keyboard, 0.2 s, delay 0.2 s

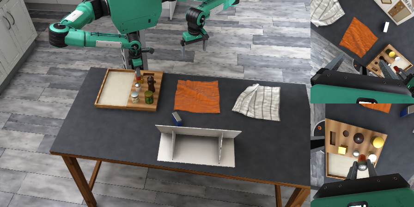R -172 1162 1309, 0 100 -1, 27 -1 -96, 29. L 141 1009 1282, 0 100 0, -94 0 -33, 110. Base. Camera 1363, -4 74 67, 100 6 0

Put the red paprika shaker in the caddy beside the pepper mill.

R> d27 r1 w27 q5 x10
